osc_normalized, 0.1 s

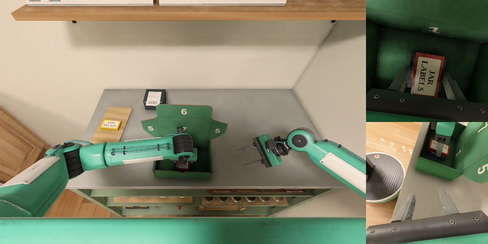R 426 -246 986, 6 65 -76, 89 32 34, 50. L 463 -4 887, 21 -1 -98, -5 -100 0, 67. Base. Head 0 52. Camera 130 -2 1593, 62 0 -79, 0 -100 0

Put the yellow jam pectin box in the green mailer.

[0.000, 0.000, 0.000, 0.000, 0.000, 0.000, 0.09, 0.000, 0.005, 0.073, 0.000, 0.000, 0.000, -0.21, 0.000, 0.000, 0.000, 0.000, 0.000]
